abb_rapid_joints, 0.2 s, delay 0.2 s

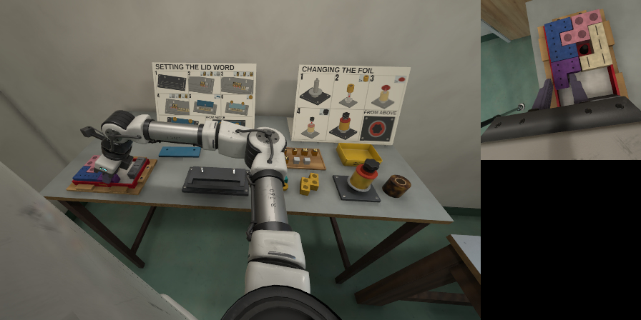R joints -21 92 -85 96 -87 62 1, 380 603 53, -24 48 -84, 90 44 0, 34. Torso joints 532. Base. Camera 241 41 507, 62 36 -70, 50 -87 0
MoveAbsJ [-20.6,92.5,-85.2,96.0,-87.2,61.8,0.6], vmax, fine, tool0;
g_MoveTo 33.8;
Set_torso [531.6];
Set_base [0.0,0.0,0.0];

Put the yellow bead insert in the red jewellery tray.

MoveAbsJ [-15.2,98.5,-80.5,101.2,-84.4,65.6,8.4], vmax, fine, tool0;
g_MoveTo 73.8;
Set_base [0.1,-0.1,0.0];
